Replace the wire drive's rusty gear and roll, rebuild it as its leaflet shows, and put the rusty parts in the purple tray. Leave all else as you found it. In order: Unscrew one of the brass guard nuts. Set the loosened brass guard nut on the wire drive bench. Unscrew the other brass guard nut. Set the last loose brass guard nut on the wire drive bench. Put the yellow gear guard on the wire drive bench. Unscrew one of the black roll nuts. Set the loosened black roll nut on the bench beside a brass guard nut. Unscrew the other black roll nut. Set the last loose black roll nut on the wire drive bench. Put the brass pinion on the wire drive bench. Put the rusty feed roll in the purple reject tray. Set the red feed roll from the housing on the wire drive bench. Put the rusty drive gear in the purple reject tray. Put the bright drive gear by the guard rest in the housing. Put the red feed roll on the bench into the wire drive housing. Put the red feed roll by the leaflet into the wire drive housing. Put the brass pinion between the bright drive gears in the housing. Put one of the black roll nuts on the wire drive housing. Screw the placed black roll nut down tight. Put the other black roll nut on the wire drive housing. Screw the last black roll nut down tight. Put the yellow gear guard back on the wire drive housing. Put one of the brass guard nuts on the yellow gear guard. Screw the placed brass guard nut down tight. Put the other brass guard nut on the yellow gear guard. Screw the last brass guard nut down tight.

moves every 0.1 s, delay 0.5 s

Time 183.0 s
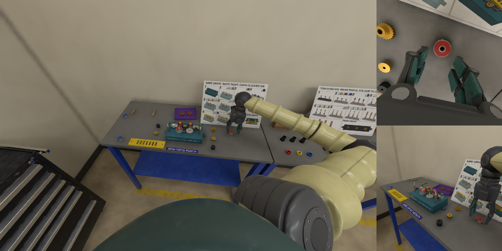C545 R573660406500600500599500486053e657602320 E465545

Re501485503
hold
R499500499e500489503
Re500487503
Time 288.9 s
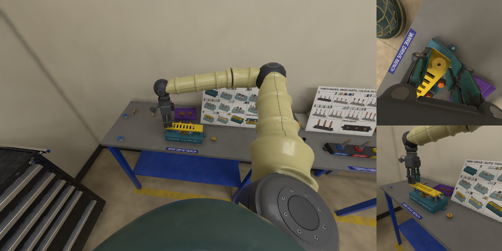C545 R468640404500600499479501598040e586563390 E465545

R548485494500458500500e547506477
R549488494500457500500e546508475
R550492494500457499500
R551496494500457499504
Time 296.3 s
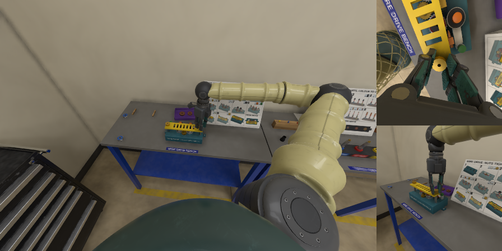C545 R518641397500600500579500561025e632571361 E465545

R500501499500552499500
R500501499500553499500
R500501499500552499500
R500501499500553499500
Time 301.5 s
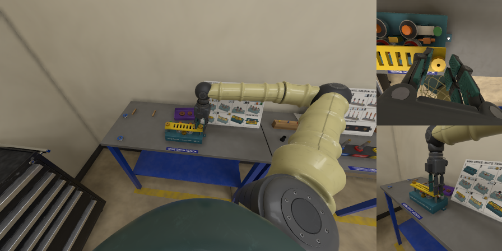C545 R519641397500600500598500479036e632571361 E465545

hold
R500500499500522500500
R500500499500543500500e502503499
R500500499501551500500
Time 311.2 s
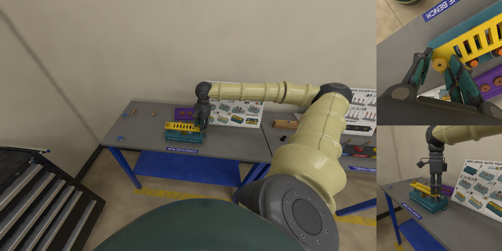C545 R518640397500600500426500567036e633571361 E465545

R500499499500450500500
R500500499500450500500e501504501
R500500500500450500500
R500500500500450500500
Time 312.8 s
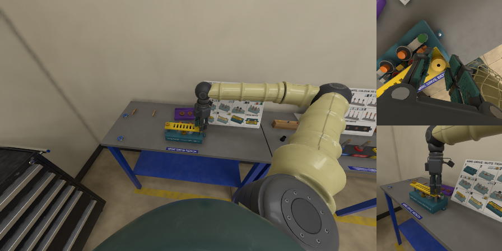C545 R518641397500600500564500424036e633571361 E465545

R499499499500450500500
R499499499500451500500
R500499499500459500482
R500500499500477500500
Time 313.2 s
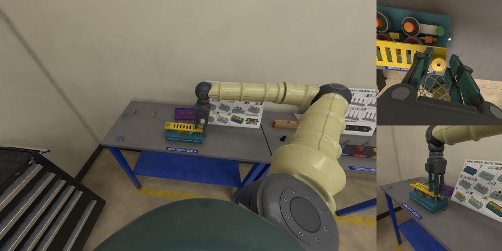C545 R519641397500600500599500488036e633572361 E465545

R500500499500501500500
R500500500500527500500
R500500499500545500500e501503500
R500500499500551500500
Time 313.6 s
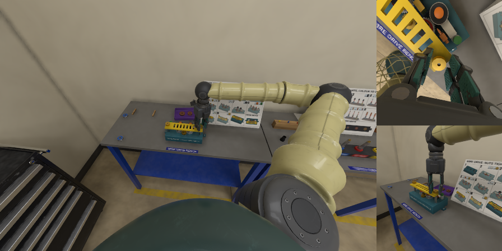C545 R519640397500600500582500558036e632571361 E465545

R500500499500551500500
R500500499500551500500
R500500499500551499500
R500500499500551499504
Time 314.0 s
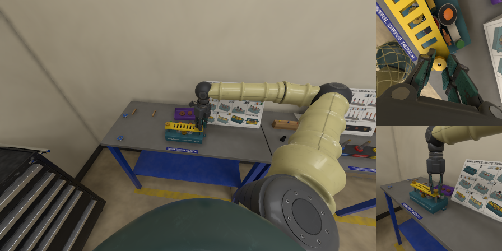C545 R519641397500600500589500546025e633571361 E465545

R500500499500551500500
R500500499500550499500
R501500499500550499500e500502501
R500500499500551500500
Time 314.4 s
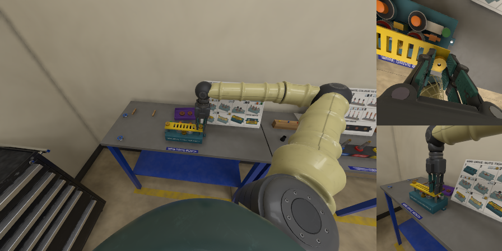C545 R518640397500600500596500471025e633571361 E465545

R500500499500550500500
R500500499500551499500
R500499499500551499500
R500499499500550500500
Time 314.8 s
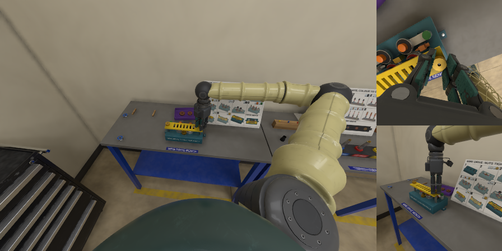C545 R518640397500600500549500413025e633571361 E465545

R501499499500550500500
R501499499500550500500e500503501
R500499499500551499500
R500499499500551499500
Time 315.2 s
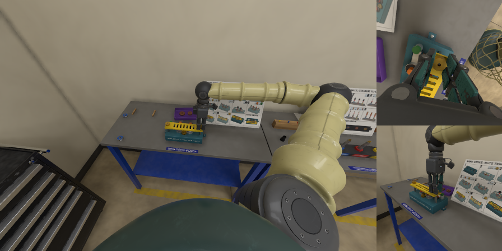C545 R518640397500600500475500403025e632571361 E465545

R500499499500550500500
R500499499500550500500
R501499499500550499500
R500499499500551499500
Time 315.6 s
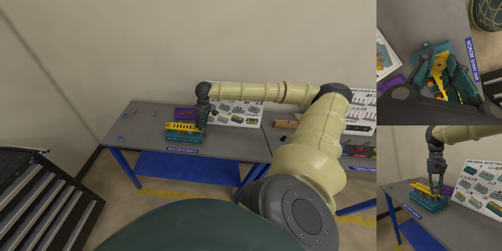C545 R519641397500600500415500447025e633572361 E465545

R500499499500551500500
R500499499500551500500
R501499499500551499500e500503501
R500499499500551499500
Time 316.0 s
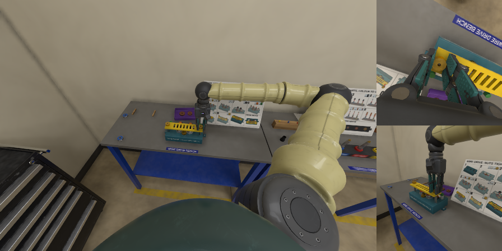C545 R518641397500600500402500520025e633571361 E465545

R500499499500550500500
R500499499500535500500
R500499499500516500500
hold
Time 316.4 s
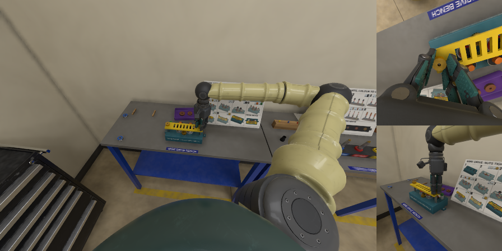C545 R518641397500600500442500582025e633572361 E465545

R500499499
R500499499500501500515
hold
hold
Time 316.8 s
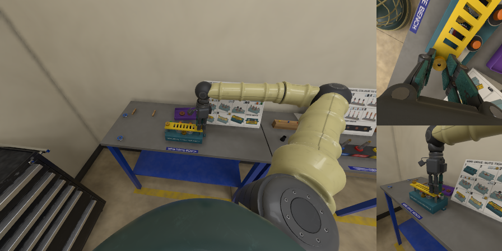C545 R518640397500600500494500600025e633571361 E465545

hold
R499499500
R499491500
R500481499
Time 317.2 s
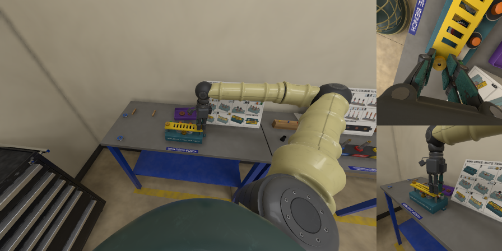C545 R519640397500600500497500600031e633571361 E465545

R500472497
R499467495500500499520
R498462492
R497460489
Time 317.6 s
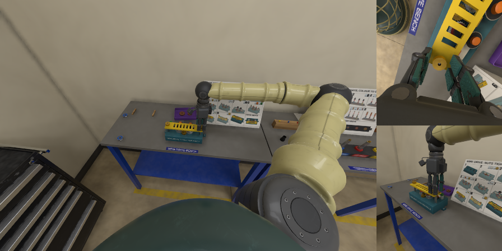C545 R519639397500600500498500600040e633571361 E465545

R498462488
R498464488
R498473491
R498482494
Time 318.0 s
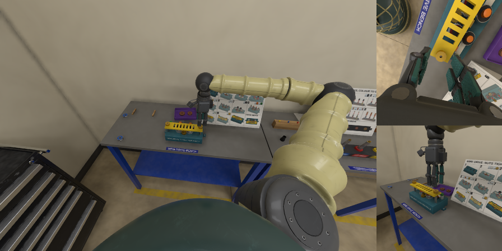C545 R518625395500600500498500600060e633569360 E465545

R499491497
hold
hold
hold
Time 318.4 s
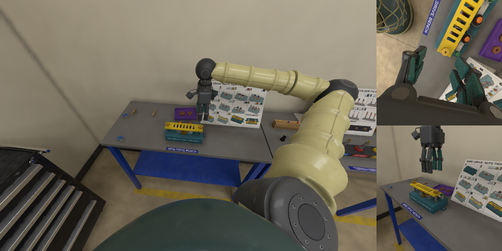C545 R518610390500600500498500600060e633566360 E465545

R499499499
hold
hold
hold
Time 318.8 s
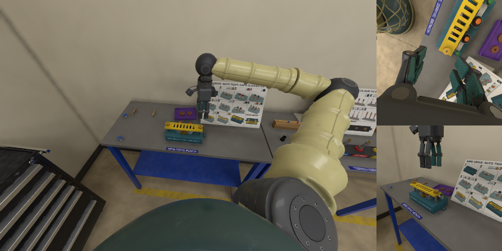C545 R518608389500600500498500600060e633566360 E465545

hold
hold
hold
hold
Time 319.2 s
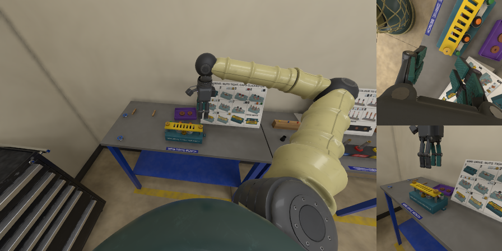C545 R518608389500600500498500600060e633566361 E465545

hold
hold
hold
hold
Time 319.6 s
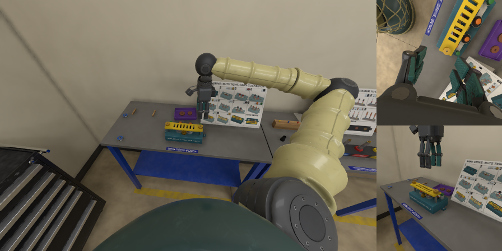C545 R518608389500600500498500600060e633566361 E465545

done
